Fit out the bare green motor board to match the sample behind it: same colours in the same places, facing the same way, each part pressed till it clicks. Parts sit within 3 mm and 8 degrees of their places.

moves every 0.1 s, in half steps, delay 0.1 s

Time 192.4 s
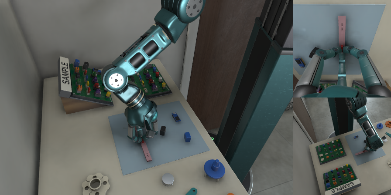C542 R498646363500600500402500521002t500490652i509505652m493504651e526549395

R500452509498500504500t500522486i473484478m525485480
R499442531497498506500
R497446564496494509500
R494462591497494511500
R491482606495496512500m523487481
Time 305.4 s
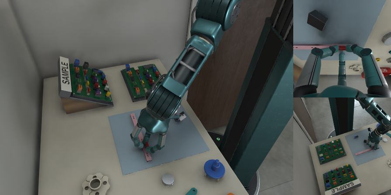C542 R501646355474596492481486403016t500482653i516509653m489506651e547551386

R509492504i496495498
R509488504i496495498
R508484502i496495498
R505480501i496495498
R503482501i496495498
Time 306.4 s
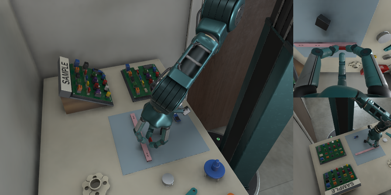C542 R504640355474596492481486403016t500482653i516509652m489506651e551554390

Ri496495498
Ri496495498
Ri496495498
Ri496495498
R501500497i496495498
R506506487499502505500i496495498
R513510474495502512500i496495498
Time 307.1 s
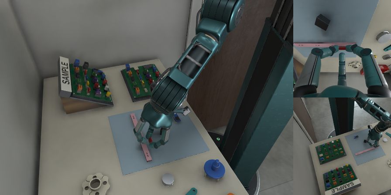C542 R504641354473596491481486403016t500482653i516509653m489506651e551553390

R517514470494500517500i496495498
R518518476493500520500i496495497
R515518487492500526500i496495497
R511516499491500528500i496495498
R506514503492500526500i496495498
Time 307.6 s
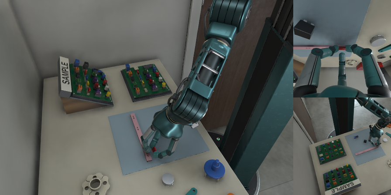C542 R507645349454588486484476404016t500482653i516509652m489506651e557555390

R503510501492500523500i496495498
R499506498494500517500i496495498
R496502498495500512500i496495498
R495500499i496495498
R493498499i496495498
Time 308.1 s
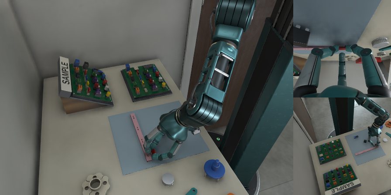C542 R507646349443580482488470405016t500482653i516509653m489506651e560556392

R493496499i496495498
R492496498i496495498
R492498498i496495497
R491498496i496495497
R491498496i496495498
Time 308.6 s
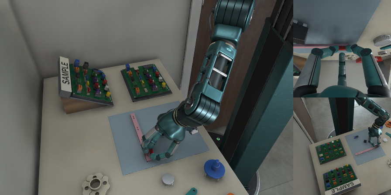C542 R505645349443580482488470405016t500482653i516509652m489506651e559555391

R489500497i496495498
Ri496495498
R492500498499500503500i495495498
Ri495495498
R494502497i495495498
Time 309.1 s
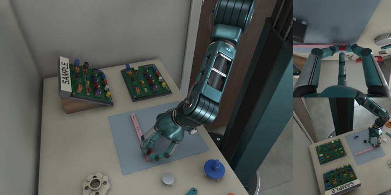C542 R504645348443580482488470405016t500482652i516509653m489506651e558555390

Ri496495497
Ri495495497
Ri495495497
R503500501i495495498
R505500501i495495498
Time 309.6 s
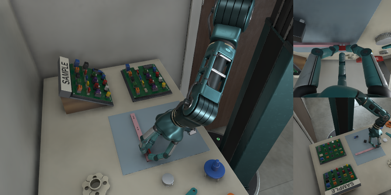C542 R504645348442580482488470405016t500482652i516509653m489506651e558555390

R508496502500500496500i495495498
R511492503504500491500i495495497
R506488503506500483500i495495497
R501484502507500473500i495495497
R497482499511500466500i496495498
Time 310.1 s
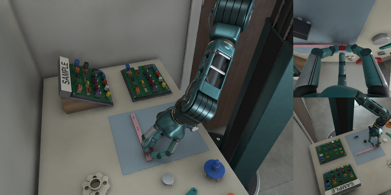C542 R506643349452587485485475404016t500482653i516509653m489506651e557555391

R496482498511500464500i496495498
R496486498510500469500i496495498
R497488499508500477500i496495497
R500494500505500488500i496495497
R500496500i496495497
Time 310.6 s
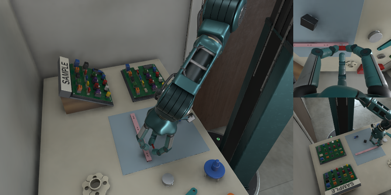C542 R506640349473596492480486403016t500482653i516509652m489506651e550551385

Ri496495498
Ri496495498
Ri496495498
Ri496495498
Ri496495498
Ri496495498
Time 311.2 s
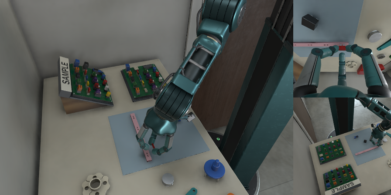C542 R506640349474596492480486403016t500482653i516509653m489506651e550551385

Rt500506498i493494496m502499499
R500498500t500511495i487490492m509495495
R498494501t500517492i479486487m516491490
R500492500t500519490i477485484m516491488
R500492500t500519490i477485484m511494492
Rt500520490i477484484m505497497
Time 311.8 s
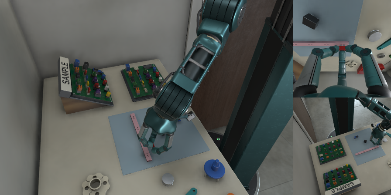C542 R506639349473596492480486403007t500483652i515509652m502499643e550552386

Ri477484484m502499500
Ri477484484
Rt500519490i477484484
Ri477483484m503498498
Ri477483484
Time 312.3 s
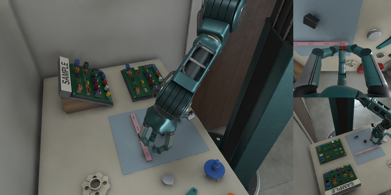C542 R506638349474596492480486403007t500483652i515509652m502499644e551552386

Ri478483484
R500496500i478483484m502499499
R500490500i478483484
R500486500t500520489i478482484
R500484500i478482484
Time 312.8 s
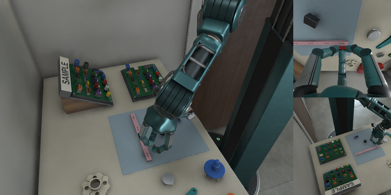C542 R506637349474596492480486403007t500483652i515509652m502499643e551552387

Ri478482484m501499500
R500496500i478482484
Ri478482484
Ri478481484
Ri478481484
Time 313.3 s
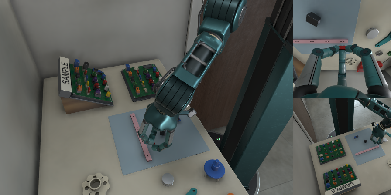C542 R506635349474596492480486403007t500483652i515509652m501499644e551553387

Ri478481484
R499498505i478481484
R497496531502496499500i479480484m501499500
R495492560502494499500i479480484
R494494586502492499500i479480483m501499500
R492496599502494499500i479480483m501499500
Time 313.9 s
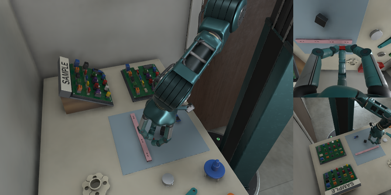C542 R505634357474596492483487402007t500483652i515509652m501499644e555556396

R494500607503496498500i479480483m501499500
R493500605504496500500t501520489i479480483m501499500
R491502606t501520489i479480483m500499500
R490500604502500499500i479480483
R491500606502504499500i479480483
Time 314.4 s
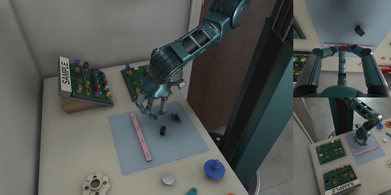C542 R503634384476597493486489402007t500483652i515509652m501499644e565560412

R493500605502506499500i479480483
R493502605502506499500i479480483
R492500603502506499500t501520488i479479483
R492502599502506499500t501521488i479479483m500500501
R493508589502506499500i479479483m499500501
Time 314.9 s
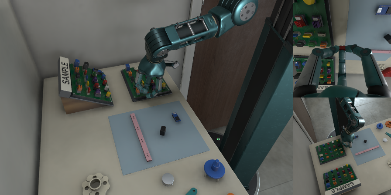C542 R501634411478597494482490402006t500484652i515509652m501499644e572560417

R494520563t501520489i479479483
R496530537t501520489i479479483
R496524514501502502500t501520489i479479483
R498512504t501520489i479479483
Rt501520489i479479483
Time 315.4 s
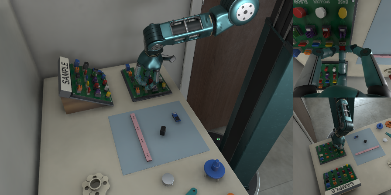C542 R500639423478597495479490403006t500484652i515509652m500500645e571560417

Rt501520489i479479483
R499500498t501520489i479479483
Rt501520489i479479483
Rt501520489i479479483m500500501
Rt501520489i479479483
Rt501520488i479479483
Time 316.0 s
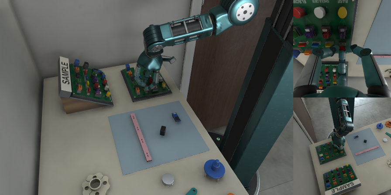C542 R500639422478597495479490403006t500484652i515509652m500500645e571560417

Rt501520488i479479483
Rt501520489i479479483m501499499
R503502501496498509500t501520489i479479483
R504504502492498518500t501520489i479479483
R505506501t501520489i479479483
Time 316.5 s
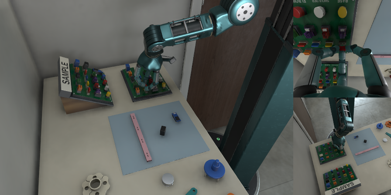C542 R500640422474596493480488403006t500484652i515509652m499500646e575560417

R503504501497500506500t501520489i479479483
Rt501520489i479479483
Rt501520489i479479483
Rt501520489i479479483
Rt501520489i479479483m502499499
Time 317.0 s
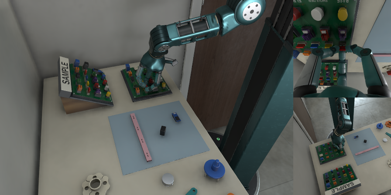C542 R500640422469595491481484403006t500484652i515509652m499500646e576560417

Rt501520489i479479483
Rt501520489i479479483
Rt501520489i479479483
Rt501520489i479479483
Rt501520489i479479483
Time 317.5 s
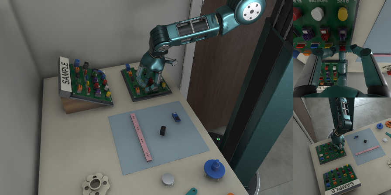C542 R500640423469595491481485403006t500484652i515509652m499500646e576560417

R500502500t501520489i479479483
Rt501520489i479479483
R500504500t501520489i480479483
R499504498t501520489i480479483
R499506498t501520489i480479483
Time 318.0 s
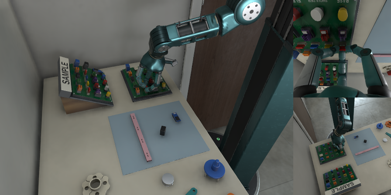C542 R500641422469595491481485403006t500484652i515509652m500500646e576560417

R502508499t501520490i480479484m502500499
Rt501520490i480479484
Rt501520489i480479484
Rt501520489i480479484
Rt501520489i480479484
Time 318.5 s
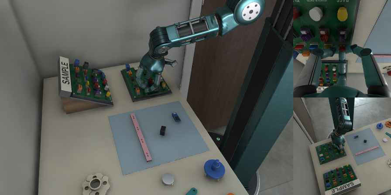C542 R500641422469595491481485403006t500484652i515509652m499500646e576560417

Rt501520489i480479484
Rt501520489i480479484m502500498
Rt501520489i480479484m502500498
R503508501t501520489i480478484
R503510501t501520489i480478484m502500499
R503512501t501520489i480478484m502500499
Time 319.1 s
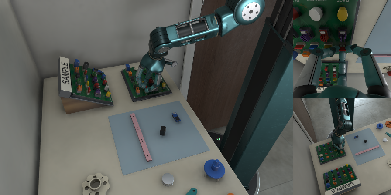C542 R500642422469595491481485403006t500484652i515509651m499500645e575560417

R503514501t501520489i480478484m502500499
Rt501519489i480478484m502500499
Rt501519489i480479484m502500499
Rt501520490i480479485m503500499
Rt501520490i481479485m503500499
Rt501520490i481479485m503500499
Rt501520489i481479485m503500499
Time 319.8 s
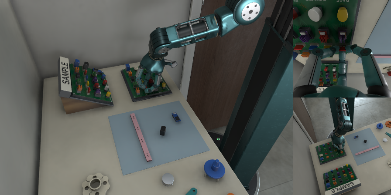C542 R500642422469595491481484403006t500484652i515509651m499500646e575560417

Rt501524486i477477482m506497496
Rt501527483i474475478m510495493
Rt501526484i473475477
Rt501526484i473475477m509496493
R505512501t500524486i469482478m512493488
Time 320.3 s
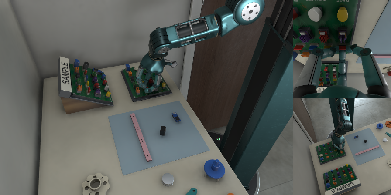C542 R500643422469595491481485403000t500489649i510506649m502499643e575560417

R503510501
Rt500495503i504502503m488507509
Rt500498503i501500503m490506510
R503512501m491505509
Rt500500502i499499502m494504507
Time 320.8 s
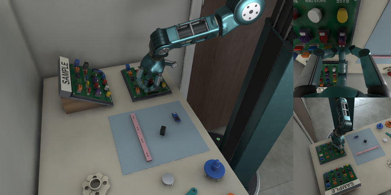C542 R500642422469595491481485403002t500489651i510506651m495503650e575560417

Rt500501502i498499501m501500502
Rt500501502
Rt500501502i498499502
R501512497t500496501
R501504497t500496501i497498501
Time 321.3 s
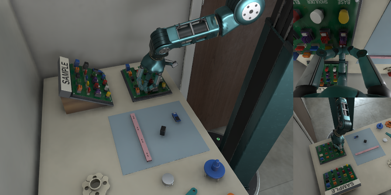C542 R500642423469595491481485403000t500491651i507504652m493504654e575560417

R500496500t500497501i503502501m497502499
R501486502t500495502i508504501m494503499
R501478502t500498501i504503500m497502499
R501472502t500494500i507504500m493504500
R501470502501500497500t500499500i502501500m498501500
